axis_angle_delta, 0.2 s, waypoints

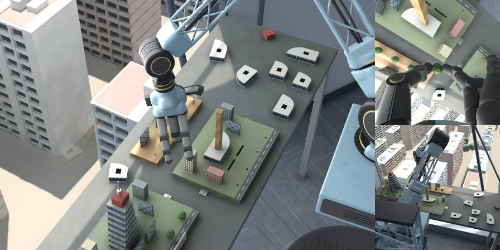R 623 90 165, -20 -4 -98, -43 90 5, 19, tips 0 -23 176, 30 110 169, 0 20 178, -30 107 170. Base. Camera 99 1195 1466, 28 -63 -72, -91 -41 0

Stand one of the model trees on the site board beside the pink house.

position: -5.7 0.2 0.9; rotation: 0.21 0.67 -0.71 1.0; gripper: 0.5; thumb: 0.0 0.3 -0.1; index: 0.0 -0.2 0.1; middle: 0.0 -0.5 -0.2; ring: 0.0 -0.2 0.1
base: 0.0 0.0 0.0
